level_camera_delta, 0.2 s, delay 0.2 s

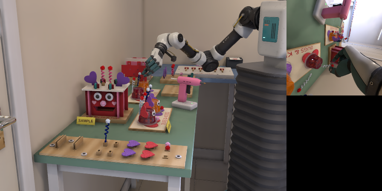R 9 300 1492, -74 66 -16, 28 9 -96, 10, tips 15 28 125, 16 64 126, 7 43 74, -9 40 66, -21 39 60. Base. Camera 434, 0 27 96, 100 0 0

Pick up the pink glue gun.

R509486494469527443501t500500500i499500500m500500500r500500500l500500500 B500500500
